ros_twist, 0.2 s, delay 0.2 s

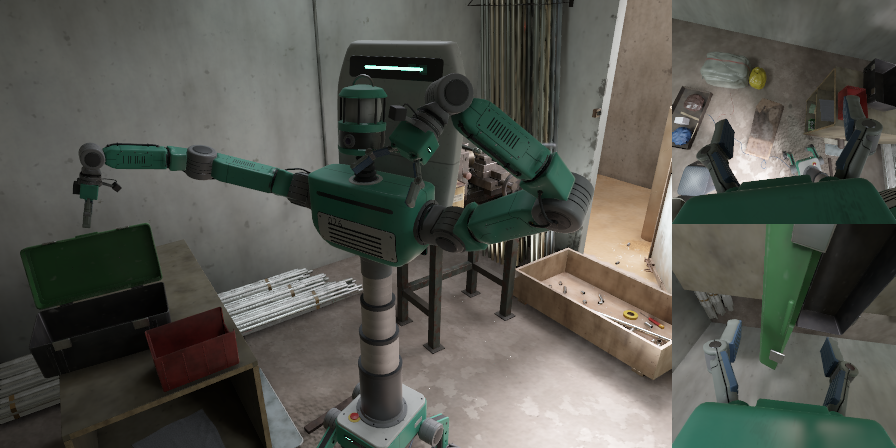R 572 -755 380, 26 -16 -95, 47 88 -2, 92. L 443 343 670, 70 -25 -67, -8 -96 28, 116. Base. Camera 1135 854 1007, -67 -61 -43, -65 76 -6

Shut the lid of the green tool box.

right_twist: {linear: {x: 0.001, y: -0.005, z: -0.008}, angular: {x: 0.00, y: 0.00, z: 0.00}}
right_gripper: {position: 0.092}
left_twist: {linear: {x: 0.000, y: 0.000, z: 0.000}, angular: {x: 0.00, y: 0.00, z: 0.00}}
left_gripper: {position: 0.116}
cmd_vel: {linear: {x: 0.000, y: 0.000}, angular: {z: 0.00}}
